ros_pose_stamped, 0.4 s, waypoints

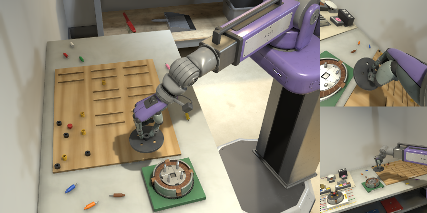R 676 164 1004, 0 -1 -100, 98 -18 0, 0, tips 16 36 121, 15 67 123, 7 33 70, -8 28 64, -17 31 56. Base. Camera 997 916 1847, -32 -67 -67, -90 43 0
pose: {position: {x: 0.6756, y: 0.1642, z: 1.0036}, orientation: {x: 0.768, y: 0.640, z: -0.002, w: 0.004}}
gripper: {position: 0.0000}
thumb: {thumb_x: 0.0155, thumb_y: 0.0357, thumb_z: 0.1210}
index: {index_x: 0.0151, index_y: 0.0665, index_z: 0.1226}
middle: {middle_x: 0.0074, middle_y: 0.0326, middle_z: 0.0703}
ring: {ring_x: -0.0077, ring_y: 0.0283, ring_z: 0.0644}
little: {little_x: -0.0166, little_y: 0.0305, little_z: 0.0561}
base: {forward: 0.0000, left: 0.0000, turn_left: 0.000}

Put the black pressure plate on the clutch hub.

pose: {position: {x: 0.6449, y: 0.2598, z: 0.9937}, orientation: {x: 0.764, y: 0.646, z: 0.000, w: 0.002}}
thumb: {thumb_x: 0.0156, thumb_y: 0.0477, thumb_z: 0.1160}
index: {index_x: 0.0177, index_y: 0.0529, index_z: 0.1196}
middle: {middle_x: 0.0072, middle_y: 0.0320, middle_z: 0.0710}
ring: {ring_x: -0.0079, ring_y: 0.0284, ring_z: 0.0627}
little: {little_x: -0.0161, little_y: 0.0305, little_z: 0.0569}
base: {forward: 0.0000, left: -0.0001, turn_left: 0.000}
